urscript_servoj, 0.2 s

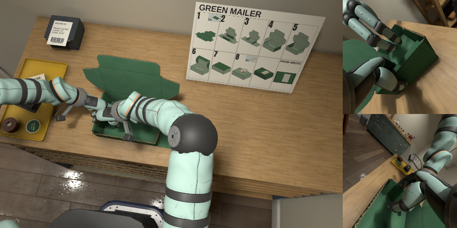R joints 120 28 -131 92 29 23 69, 459 52 98, -4 11 -99, 8 99 11, 50, tips 13 8 104, 18 70 105, 3 71 105. L joints 110 39 -138 87 21 24 54, 527 98 35, 14 1 -99, -6 100 0, 15, tips 13 -29 103, 17 -56 105, 4 -57 105. Torso joints 260. Base. Camera 214 -200 950, 34 5 -94, 14 -99 0
servoj([2.0936, 0.4832, -2.2921, 1.6111, 0.4992, 0.3978, 1.2057]) # right
rq_move(97) # right
set_thumb([0.013, 0.008, 0.104]) # right
set_index([0.018, 0.070, 0.105]) # right
set_middle([0.003, 0.071, 0.105]) # right
servoj([1.9262, 0.6781, -2.4161, 1.5193, 0.3593, 0.4158, 0.9346]) # left
rq_move(208) # left
set_thumb([0.013, -0.029, 0.103]) # left
set_index([0.017, -0.056, 0.105]) # left
set_middle([0.004, -0.057, 0.105]) # left
set_torso([0.260])
set_base([0.000, 0.000, 0.0000])

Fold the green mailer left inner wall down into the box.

servoj([2.0918, 0.4827, -2.2919, 1.6100, 0.4991, 0.3979, 1.2052]) # right
set_middle([0.003, 0.071, 0.106]) # right
servoj([1.9253, 0.6769, -2.4162, 1.5177, 0.3591, 0.4169, 0.9348]) # left
rq_move(255) # left
set_thumb([0.013, -0.032, 0.102]) # left
set_index([0.017, -0.052, 0.104]) # left
set_middle([0.004, -0.054, 0.104]) # left
set_base([0.000, 0.000, -0.0002])
